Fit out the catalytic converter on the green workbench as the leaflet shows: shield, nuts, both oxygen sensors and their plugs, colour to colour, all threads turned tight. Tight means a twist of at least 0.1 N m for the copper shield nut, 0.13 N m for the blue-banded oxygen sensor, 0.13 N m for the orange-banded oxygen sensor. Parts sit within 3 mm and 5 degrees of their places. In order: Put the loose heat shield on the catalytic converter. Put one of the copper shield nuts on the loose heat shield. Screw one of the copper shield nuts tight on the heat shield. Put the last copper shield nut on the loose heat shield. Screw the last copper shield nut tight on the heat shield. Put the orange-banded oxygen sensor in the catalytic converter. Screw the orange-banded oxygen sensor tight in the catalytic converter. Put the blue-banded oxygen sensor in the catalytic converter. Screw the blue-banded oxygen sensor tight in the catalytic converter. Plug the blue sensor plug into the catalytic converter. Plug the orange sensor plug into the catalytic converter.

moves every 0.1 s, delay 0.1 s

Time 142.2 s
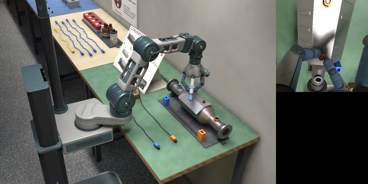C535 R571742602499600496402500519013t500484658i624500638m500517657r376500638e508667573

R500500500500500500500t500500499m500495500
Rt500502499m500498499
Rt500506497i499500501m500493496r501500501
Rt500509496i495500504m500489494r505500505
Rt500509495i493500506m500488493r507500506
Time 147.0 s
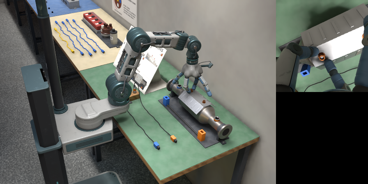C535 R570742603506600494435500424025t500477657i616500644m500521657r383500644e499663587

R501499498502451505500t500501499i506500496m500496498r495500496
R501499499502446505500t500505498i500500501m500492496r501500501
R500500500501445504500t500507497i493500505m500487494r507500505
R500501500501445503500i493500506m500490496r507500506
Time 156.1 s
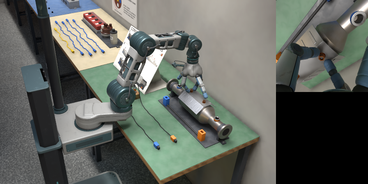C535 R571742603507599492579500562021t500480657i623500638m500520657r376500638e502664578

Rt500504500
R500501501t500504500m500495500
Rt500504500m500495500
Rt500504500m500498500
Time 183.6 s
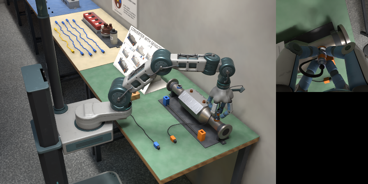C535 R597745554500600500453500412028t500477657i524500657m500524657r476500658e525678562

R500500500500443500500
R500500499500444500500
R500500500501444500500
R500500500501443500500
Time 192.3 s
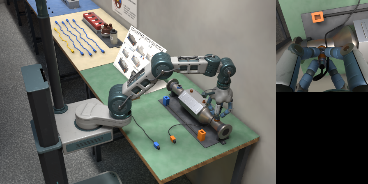C535 R597745554500600500542500591020t500481657i520500657m500520657r480500657e525678553

Rt500505500i495500500r504500500
Rt500503500i495500500m500495500r504500500
Rt500499500i500500499m500495500r505500500
Rt500503499i496500499m500497499r502500499
Rt500507497i491500496m500493496r507500496
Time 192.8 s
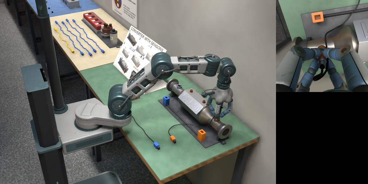C535 R597745554500600500543500590014t500483658i517500658m500517658r483500658e525678553

Rt500510496i487500494m500489494r511500494
R500500500500504500500t500508496i490500495m500491495r509500495
R500500500500521500500r508500496
R500500500500540500500
R500500501500551500500i490500495
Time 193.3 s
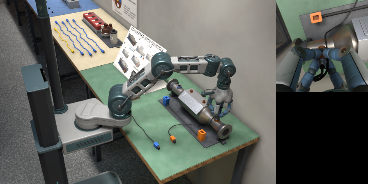C535 R597745554500600500560500580013t500485658i516500658m500517657r484500657e525677554

R500500500500553500500t500508496i488500494m500489495r510500495e500500503
R500499500500553500500t500509496i487500494m500488494r511500495
R500499500500553500500
R500499500500553500500
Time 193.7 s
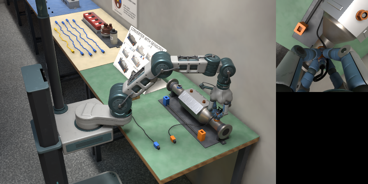C535 R597745554500600500599500516013t500485658i516500658m500516657r484500657e525677556

R500499500500553500500i487500493r512500494
R500499500500553500500
R500499500500553500500
R500499500500553500500
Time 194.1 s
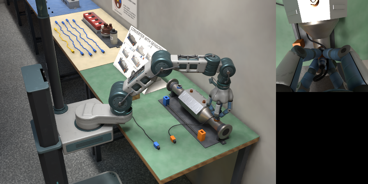C535 R597745554500600500582500443013t500485658i516500658m500516657r484500657e525677558

R500499500500553500500
R500499500499553500500
R500499500499553500500
R500499500500553500500
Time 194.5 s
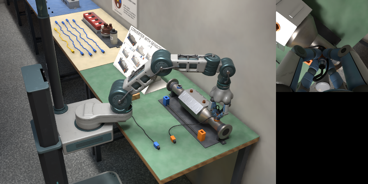C535 R597746554500600500519500402013t500485658i516500658m500517657r484500657e525678561

R500499500500553500500
R500499500500553500500
R500499500500553500500
R500499500500553500500
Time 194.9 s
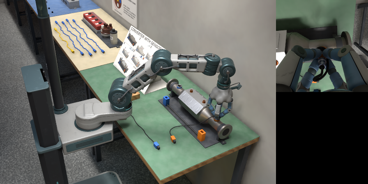C535 R597746554500600500445500416013t500485658i516500658m500517657r484500657e525679562

R500499500499550500500
R499499500499532500500
hold
hold
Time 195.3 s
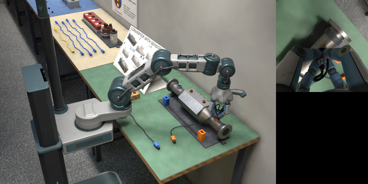C535 R597746554500600500409500459013t500485658i516500658m500516657r484500657e525679564

hold
R499499500500500500500t500508496i489500494m500489495r510500495
Rt500501498i496500497m500496497r503500497
Rt500494499i505500499m500504499r495500499
Rt500492500i507500500m500507500r492500500
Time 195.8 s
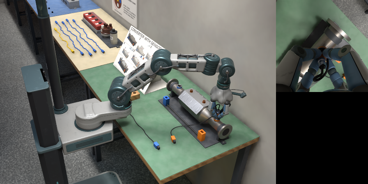C535 R597746554500600500409500459015t500483657i517500657m500517657r483500656e525679564

Rt500492500i508500500m500507500r492500501
Rt500496501i505500501m500505501r495500502
Rt500499500i502500500
hold
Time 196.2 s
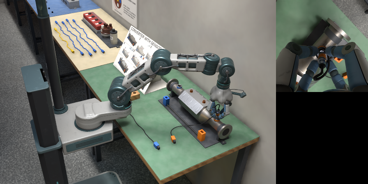C535 R597745554500600500409500459029t500476658i524500657m500524657r476500658e525679564

R500500500500496500500r501500500
R500501500500488500500
R500501500500475500500
R500500499500458500500
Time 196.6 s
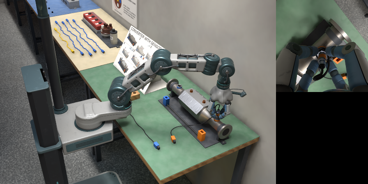C535 R597746554500600500418500443029t500476657i524500657m500524657r476500658e525679564

R501499500500447500500
R500499500500444500500
R500500500501444500500
R500500500501444500500
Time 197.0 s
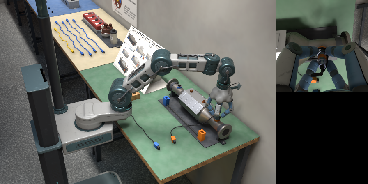C535 R597746554500600500482500402029t500476657i524500657m500524657r476500658e525678562

R500500499500443500500
R500500500500443500500
R499500500500443500500
R500500500500444500500
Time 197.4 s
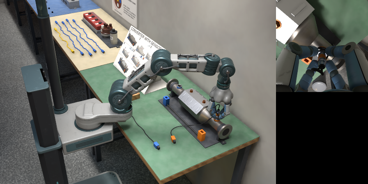C535 R597746554500600500561500420029t500476657i524500657m500524657r476500658e525677559

R500500500500444500500
R500500501500443500500e501500490
R500500500500443500500
R500499499500444500500
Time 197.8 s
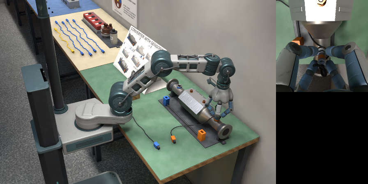C535 R597746554500600500600500490029t500476657i524500657m500524657r476500658e524677556

R500499500500444500500
R500500501500443500500
R500500500500443501500
R500500500500444501500
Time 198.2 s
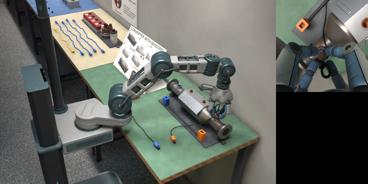C535 R597745554500600500575500567029t500476657i524500657m500524657r476500658e525678554

R500500500500456500500
R500500500500477500500
R500500500500494500500
hold
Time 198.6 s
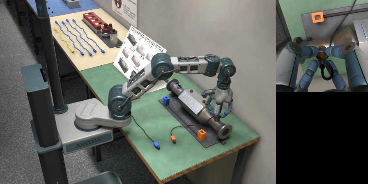C535 R597746554500600500542500591029t500476657i524500657m500524657r476500658e525678553

Rt500505500i496500500m500495500r506500499
hold
Rt500505500i496500500m500495500r506500500
Rt500505500i496500500m500495500r505500500
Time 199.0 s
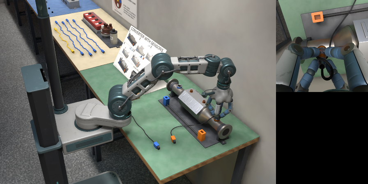C535 R597746554500600500543500590020t500480658i520500657m500520658r482500657e525678553

Rt500505500i496500500m500495500r504500500
Rt500506500i496500500m500495500r505500500
Rt500501499i496500500m500500499r500500499
Ri498500500m500500499r500500499
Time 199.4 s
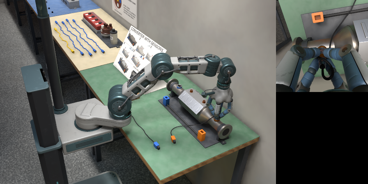C535 R597745554500600500543500590017t500482659i517500658m500518659r483500658e525678553

Rt500507497i495500498m500492497r507500497
Rt500511496i491500495m500488495r512500495
Rt500513495i487500493m500485493r515500493
hold
Ri488500494
hold
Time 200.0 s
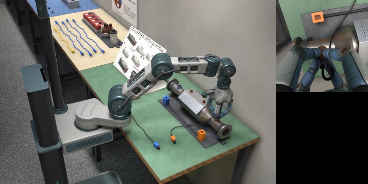C535 R597746554500600500543500590013t500484658i516500657m500516658r485500657e525678553

R500500501500511500500
R500500501500532500500
R500500501500547500500
R500500501500552500500
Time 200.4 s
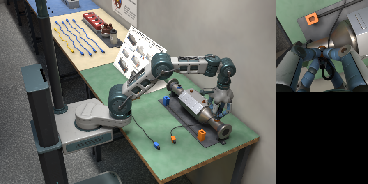C535 R597746554500600500574500567013t500484658i516500657m500516658r485500657e525678554

R500500501500553500500
R500500501500554500500
R500500501500554500500
R500500501500553500500
